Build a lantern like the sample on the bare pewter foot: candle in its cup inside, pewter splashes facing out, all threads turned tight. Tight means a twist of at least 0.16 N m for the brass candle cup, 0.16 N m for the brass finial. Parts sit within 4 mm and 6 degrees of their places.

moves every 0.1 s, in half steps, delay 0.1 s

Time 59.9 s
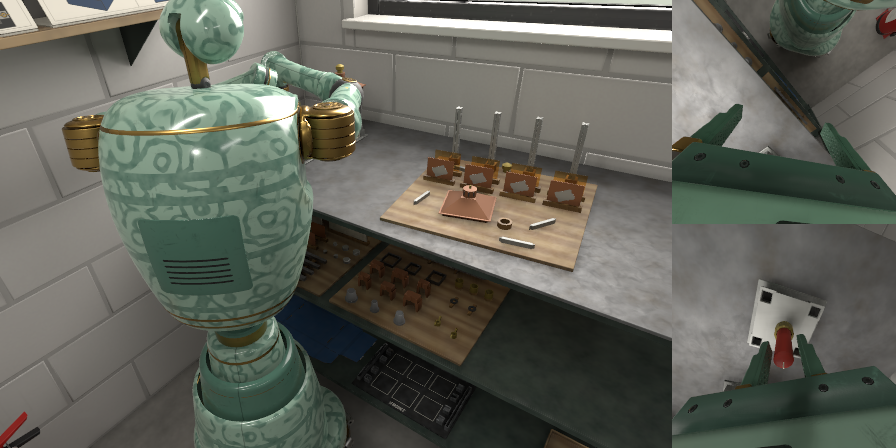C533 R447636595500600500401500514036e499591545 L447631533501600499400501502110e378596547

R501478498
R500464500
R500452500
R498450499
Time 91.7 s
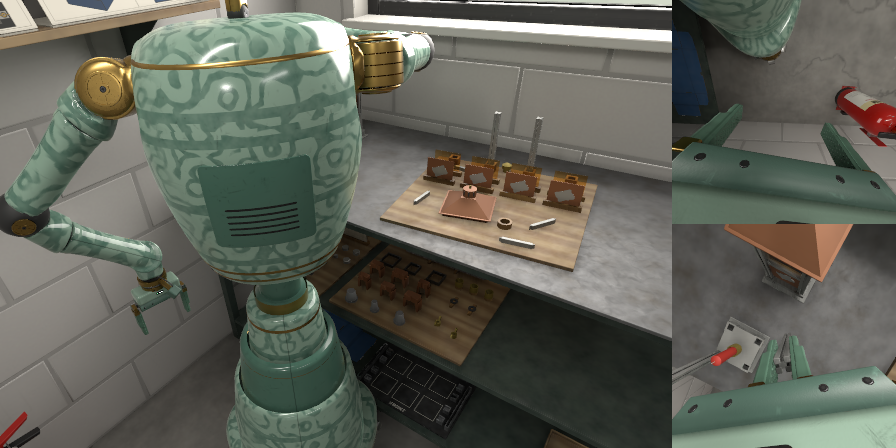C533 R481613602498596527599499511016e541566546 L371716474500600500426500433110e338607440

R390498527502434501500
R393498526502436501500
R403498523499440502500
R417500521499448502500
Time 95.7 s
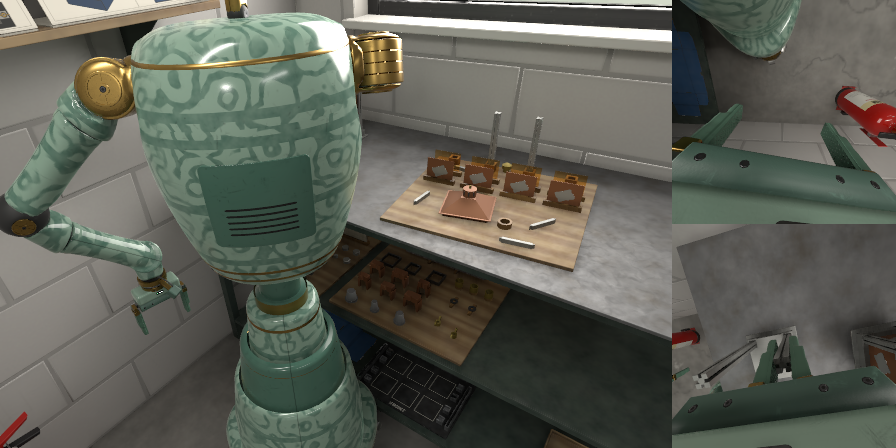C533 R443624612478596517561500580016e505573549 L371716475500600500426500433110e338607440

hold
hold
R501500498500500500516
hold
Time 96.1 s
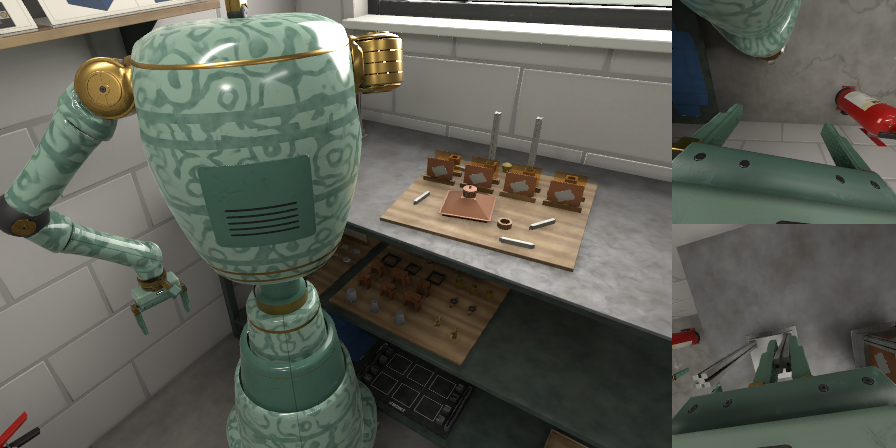C533 R443624612477596517561500580016e505573549 L371716474500600500426500433110e337607440

hold
hold
R500492500
R500474500
R500450500
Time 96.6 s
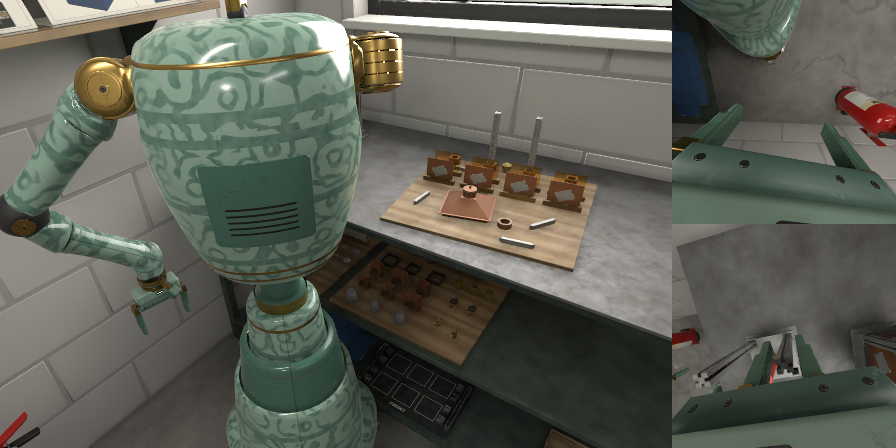C533 R443624612478596517561500579032e505573549 L371716474500600500426500433110e338607440

R500428500500502500500
R517426496498514499500
R552448485496534498500
R587472474495550496500
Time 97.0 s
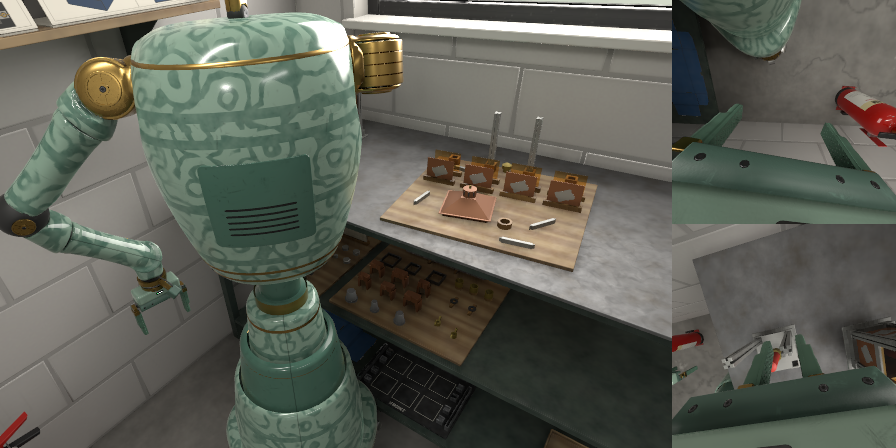C533 R444610611478596518564500577032e507567551 L371716474500600500426500433110e338607440

R607490468495558496500
R611498465494558498500e602488490
R612502463493558497500
R612500463493558497500
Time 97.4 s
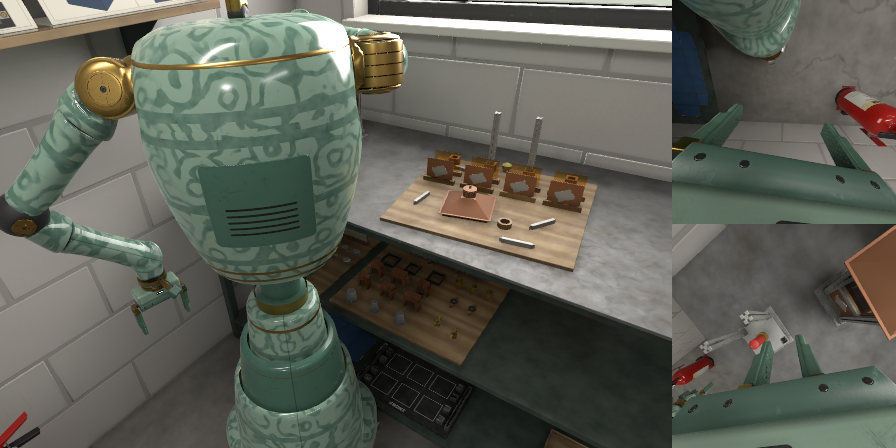C533 R465607605488597522589500546032e528565550 L371716474500600500426500433110e338607440

R612500463493558497500
R612500463492558499500
R612500461492558499500
R612498461492558499500
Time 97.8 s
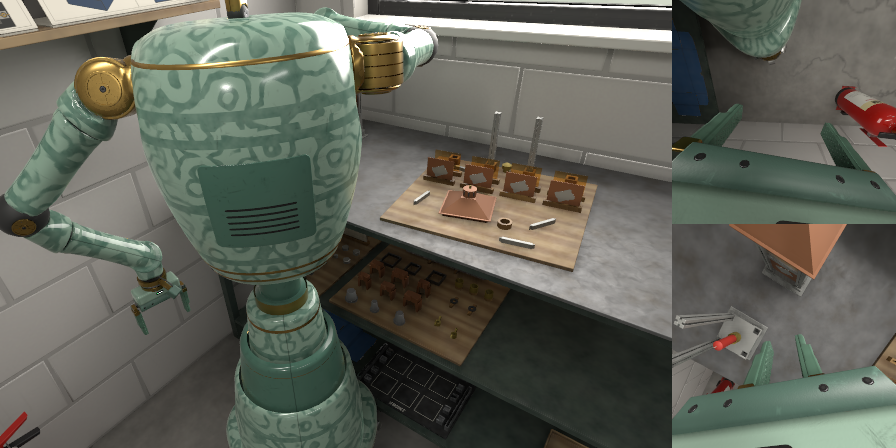C533 R488606597499598521600501504032e547562543 L371716474500600500426500433110e338607440

R611500461493558501500
R611500461493558501500
R613500460493558501500
R611498461493558501500
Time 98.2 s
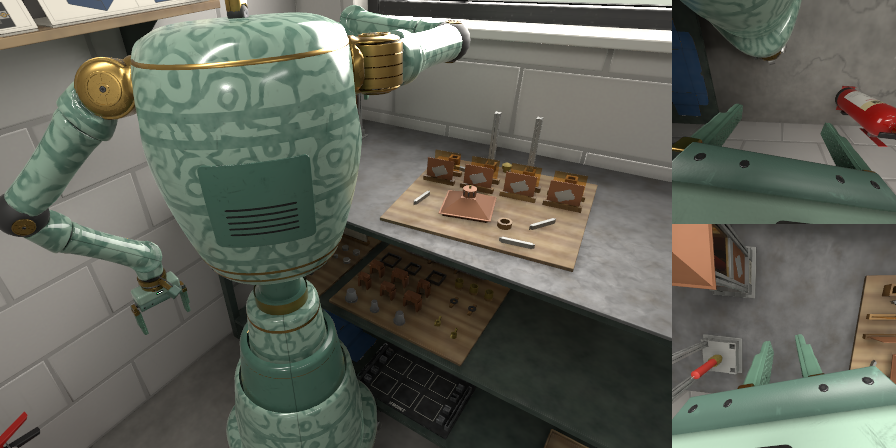C533 R512606589505599516593501462032e564558533 L371716474500600500426500433110e338607440

R610500462493558501500
R610500462495558502500
R609498460497558503500
R609498460496558505500
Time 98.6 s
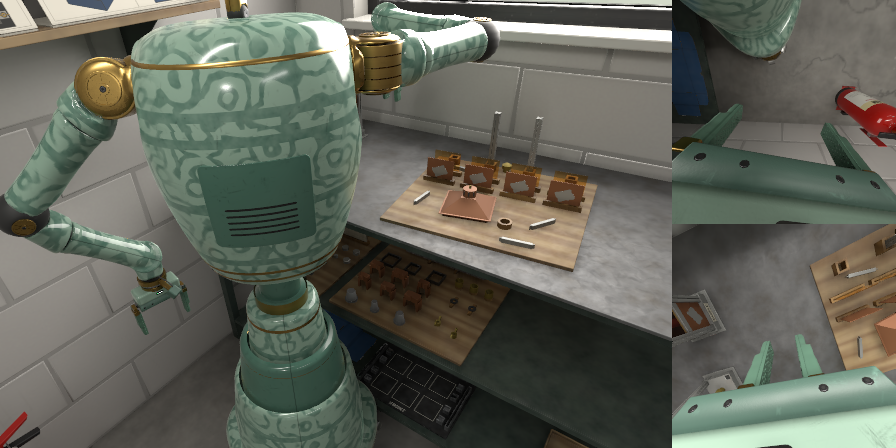C533 R535606581509599509568501427032e576556520 L371716474500600500426500433110e337607440

R609498460496558505500
R608500462497558503500
R605500463497558503500
R605498463498558506500
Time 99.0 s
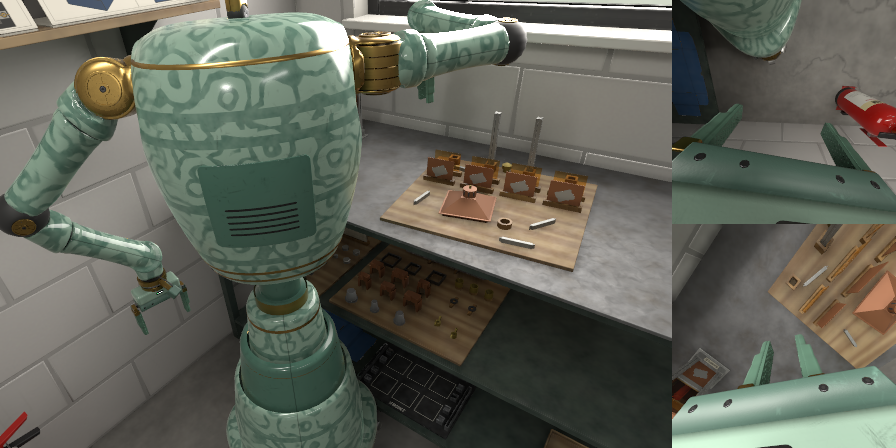C533 R559606572507600503531501405032e585555505 L371716474500600500426500433110e338607440

R605496463498556506500
R605498463500556504500
R605498465501556503500
R600498465501554503500
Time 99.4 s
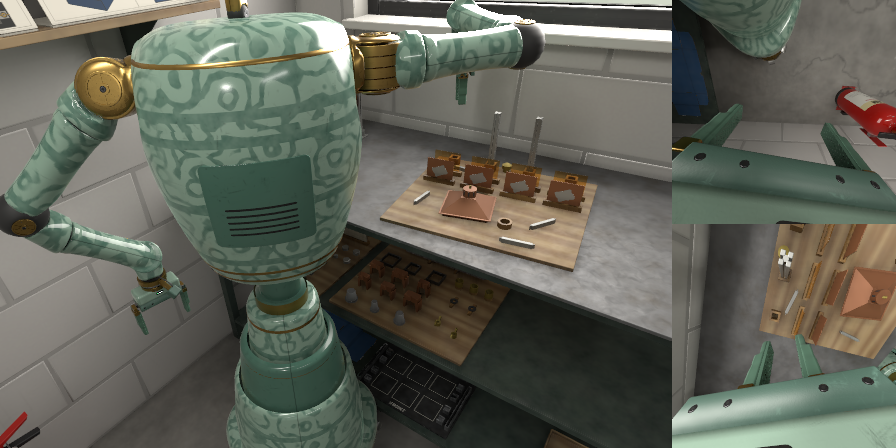C533 R582605564503600499488500401032e589554493 L371716474500600500426500433110e338607440

R590498469501550503500
R571504476501540503500
R541516485502526501500
R518522493500514500500
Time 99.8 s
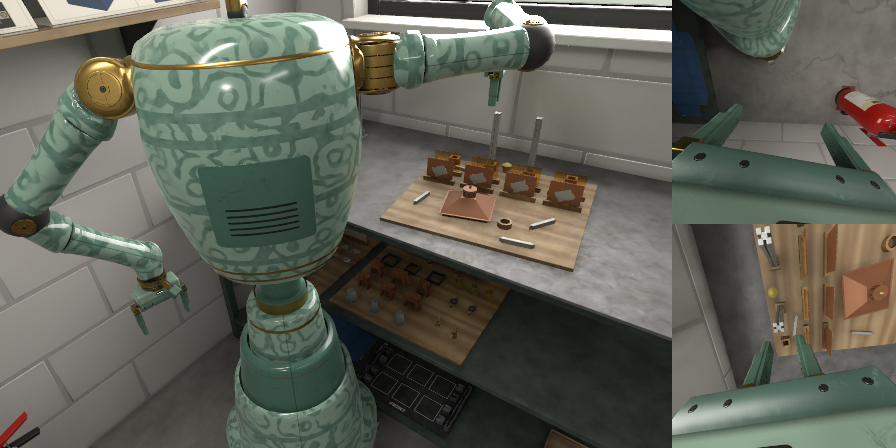C533 R601606558500600500453500412032e590553486 L371716474500600500426500433110e338607440

R505512498500506500500
hold
hold
hold
R500500500
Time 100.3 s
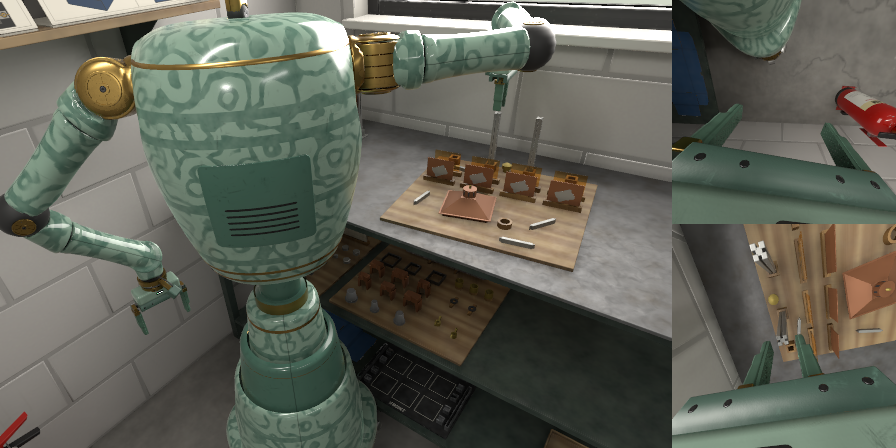C533 R603608557500600500447500415032e590553486 L371716474500600500426500433110e338607440

hold
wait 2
R499516502500500500503
R500534504
R501550503501500498500
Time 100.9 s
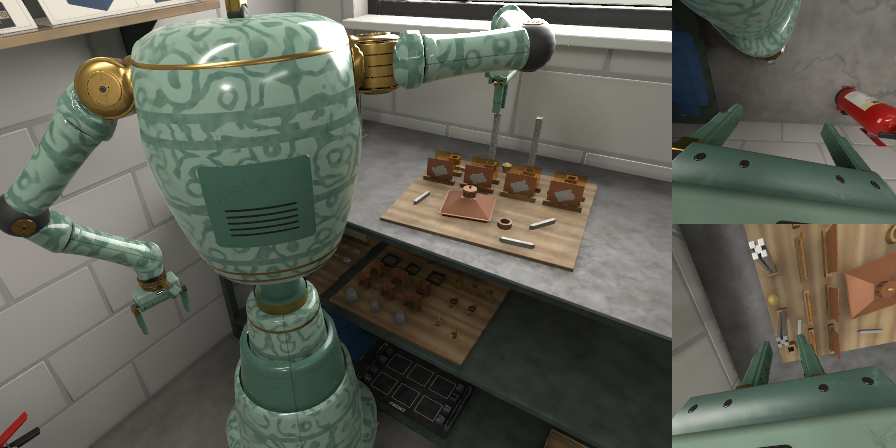C533 R603611557499600500447500415035e590553486 L371716474500600500426500433110e338607440

R500558500
R500554500
R500538500
R501520498
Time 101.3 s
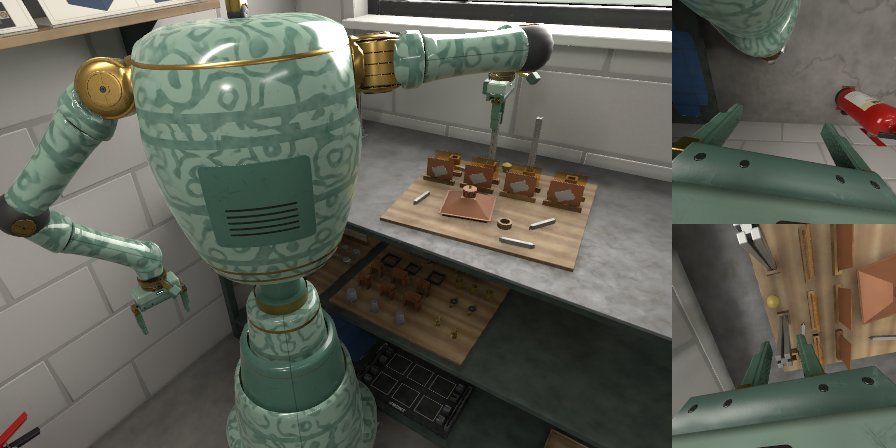C533 R603623557500600500447500415035e590554487 L371716474500600500426500433110e338607440

hold
hold
hold
R500500500500500500465
hold
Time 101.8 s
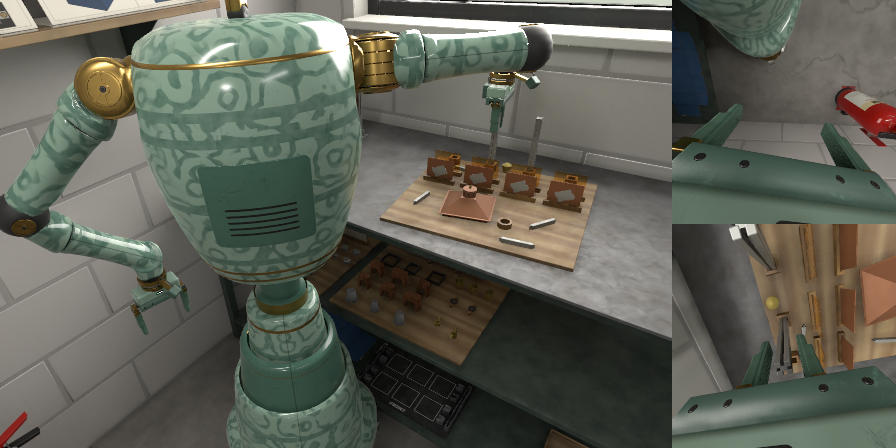C533 R603624557500600500447500415035e590555488 L371716474500600500426500433110e338607440

hold
hold
R500496500
R500482500
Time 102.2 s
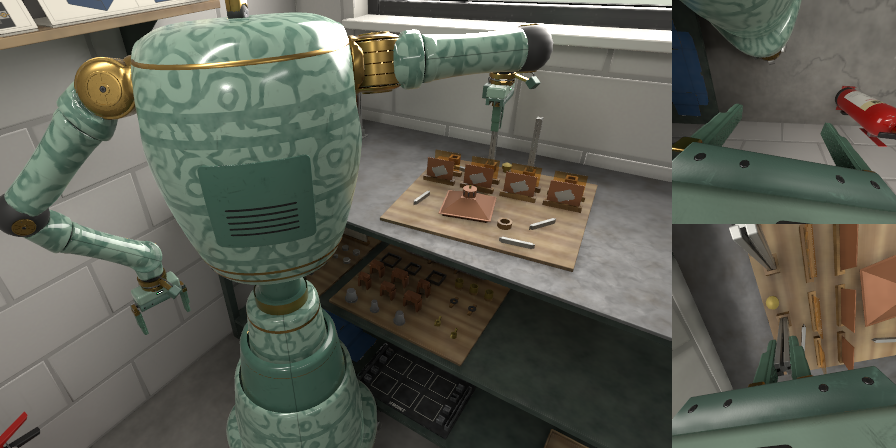C533 R604624557500600500447500415016e590555488 L371716474500600500426500433110e338607440

R500466500
R498456499
R493452501
R467464512
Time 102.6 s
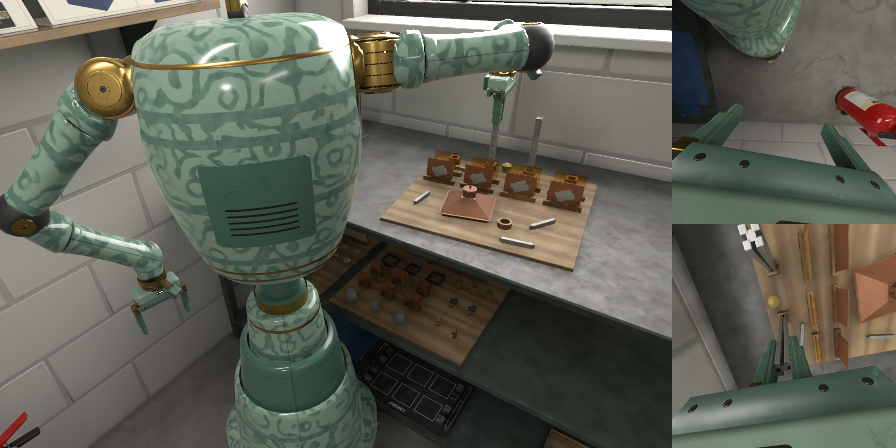C533 R603617557500600500447500415016e590554487 L371716474500600500426500433110e338607440

R438478523500502500500
R415490531
R402496534499502502500
R398498534
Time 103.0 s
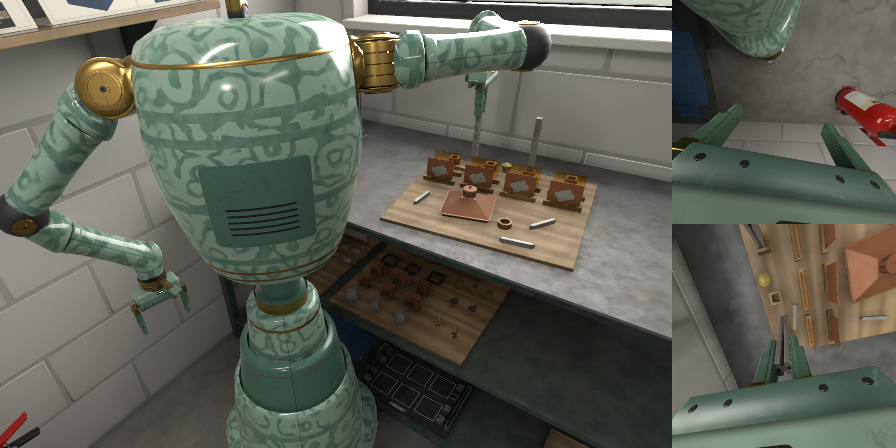C533 R589613563501600500446500416016e590554489 L371716474500600500426500433110e338607440

R399498533500502500500
R396498534e485502550
R398498534e481500553
R398498534501502503500e476500560
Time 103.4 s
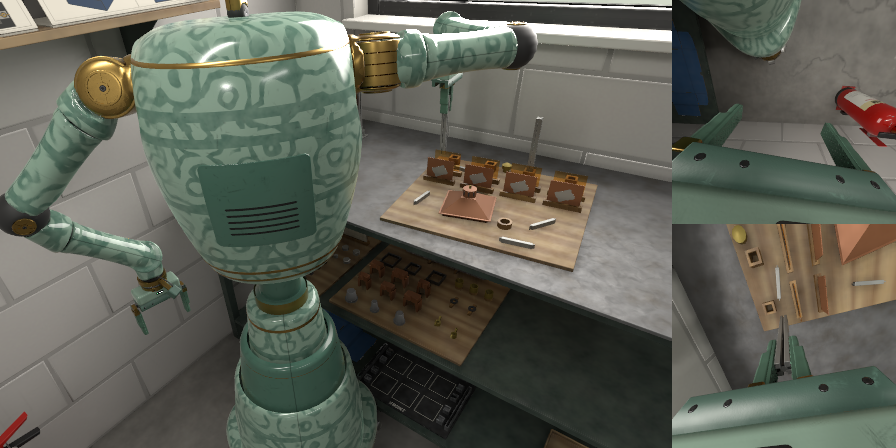C533 R567613570501600500445500416016e587555499 L371716474500600500426500433110e338606440

R399500533e471504562
R395496531500502500500e466502564
R395498527500502500500e462500564
R395498522502502501500e461498560
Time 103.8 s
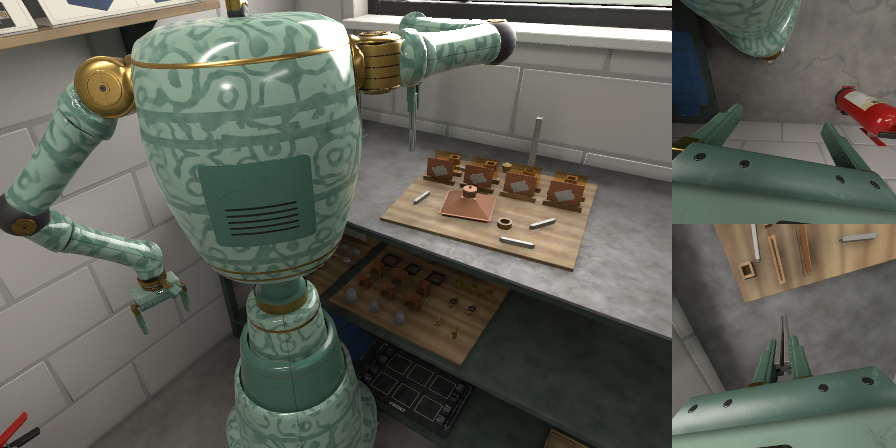C533 R545613577501600499444500417016e581556513 L371716474500600500426500433110e338606440

R394498518
R393496515500502500500
R393496511
R393496506501502503500
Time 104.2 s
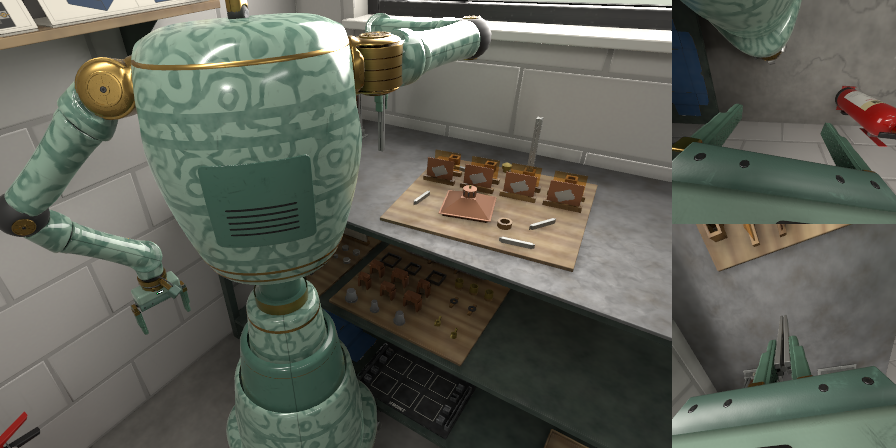C533 R522613581501600500443500418016e571556526 L371716475500600500426500433110e337607440

R394498504501502503500
R393498502
R393498500500502500500
R390496496
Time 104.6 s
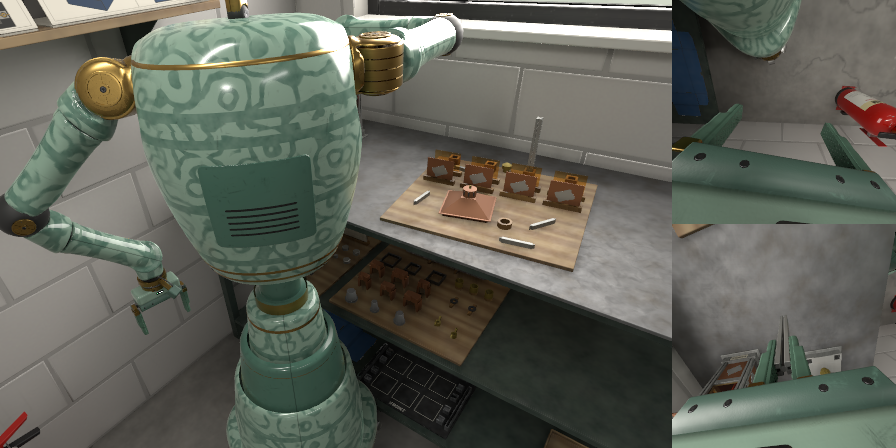C533 R499613582500600500442500419016e558555537 L371716474500600500426500433110e337607440

R391496495502502501500
R393498495502502501500
R396498494
R394496493500502500500
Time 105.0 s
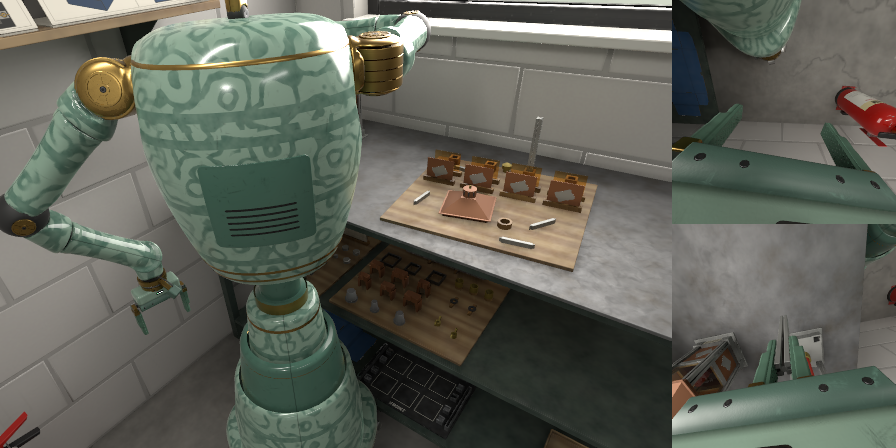C533 R475613582501600500440500420016e541554547 L371716474500600500426500433110e337607440

R394496493
R404498496501502503500
R421500496501502503500
R451512496
